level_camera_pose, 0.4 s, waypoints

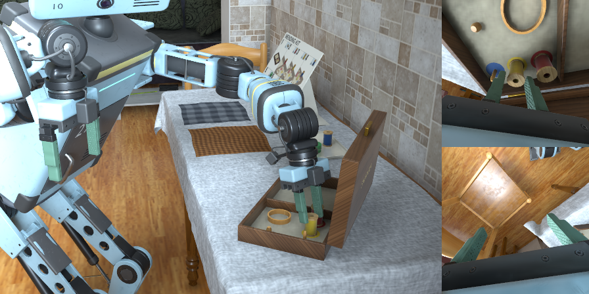R -260 378 878, 0 100 0, 34 0 94, 110. L 200 600 1074, 16 97 -21, 81 -1 58, 36. Base. Camera 658, 0 37 93, 100 1 0
R435594470500600500534500594110 L550650519516597479581499558036 B500500500

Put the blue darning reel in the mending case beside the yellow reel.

L553637530518596481575499566039
